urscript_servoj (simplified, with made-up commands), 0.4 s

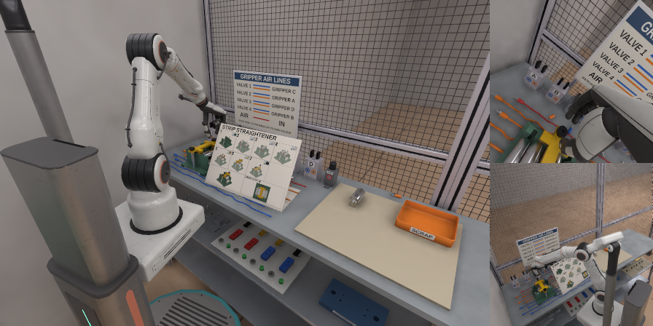R joints -19 17 103 -47 39 50, 683 154 170, -1 0 -100, 97 -26 -1, 44, tips 21 34 177, 33 99 178, 9 99 178, -14 57 94, -30 56 85. Torso joints 571. Base. Camera -408 -561 640, 80 39 -45, 43 -90 -2
servoj([-0.3305, 0.3053, 1.7966, -0.8245, 0.6847, 0.8790])
rq_move(173)
set_thumb([0.021, 0.034, 0.177])
set_index([0.033, 0.099, 0.178])
set_middle([0.009, 0.099, 0.178])
set_ring([-0.014, 0.057, 0.094])
set_little([-0.030, 0.056, 0.085])
set_torso([0.571])
set_base([0.000, 0.000, 0.0000])

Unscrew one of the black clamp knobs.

servoj([-0.3337, 0.3464, 1.8246, -0.8801, 0.6229, 0.9842])
set_index([0.034, 0.100, 0.178])
